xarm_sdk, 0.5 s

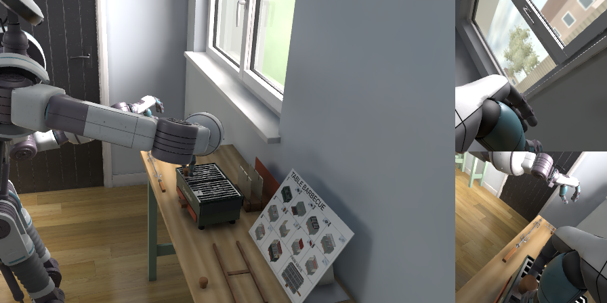R 618 -9 159, -1 1 -100, -9 100 1, 12, tips 19 36 154, 24 79 154, 9 56 87. L 649 550 184, 60 41 -69, -56 -40 -73, 24, tips 22 -36 153, 30 -80 155, 6 -81 155. Base. Camera 43 -1601 1053, 38 82 -43, 92 -39 7
right.set_servo_cartesian([618.4, -8.8, 159.0, 179.6, -0.5, -175.0])
right.set_gripper_position(83)
right.move_thumb(19.4, 35.7, 153.5)
right.move_index(23.7, 79.5, 154.3)
right.move_middle(8.6, 55.8, 87.1)
left.set_servo_cartesian([649.4, 550.1, 183.6, -133.4, -0.6, -55.2])
left.set_gripper_position(175)
left.move_thumb(21.6, -35.5, 153.3)
left.move_index(30.0, -80.3, 154.5)
left.move_middle(6.0, -80.5, 154.5)
base.move(0.0, 0.0, 0.0)

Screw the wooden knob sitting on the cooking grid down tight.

right.set_servo_cartesian([617.0, -8.7, 159.3, 179.7, -0.5, -175.0])
right.set_gripper_position(82)
right.move_thumb(5.2, 38.4, 152.7)
right.move_index(38.6, 80.0, 154.3)
right.move_middle(8.6, 55.8, 87.2)
left.set_servo_cartesian([648.9, 550.1, 183.9, -133.4, -0.6, -55.2])
left.move_thumb(21.6, -35.6, 153.3)
left.move_index(30.1, -80.9, 154.3)
base.move(0.1, 0.0, 0.0)
